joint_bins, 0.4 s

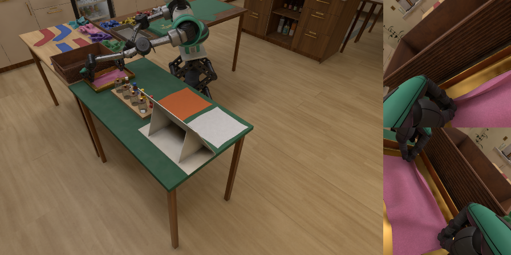R joints 83 2 -92 81 39 -93 103, 522 88 841, 0 1 -100, 92 -38 -1, 0, tips 14 41 124, 23 45 124, 6 48 124, -10 43 56, -22 42 51. L joints 82 12 -38 14 72 -63 -60, 715 211 841, 0 0 -100, -67 74 0, 0, tips 16 -43 123, 24 -49 125, 6 -47 124, -10 -43 56, -22 -42 51. Torso joints 232. Base. Camera 295 1761 1792, -13 -71 -69, -99 17 2

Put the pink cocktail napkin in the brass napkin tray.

132 127 131 130 131 122 126 0 128 128 128 128 128 128 128 128 128 128 128 128 128 128 128 111 146 125 180 123 119 158 0 128 128 128 128 128 128 128 128 128 128 128 128 128 128 128 127 128 128 128
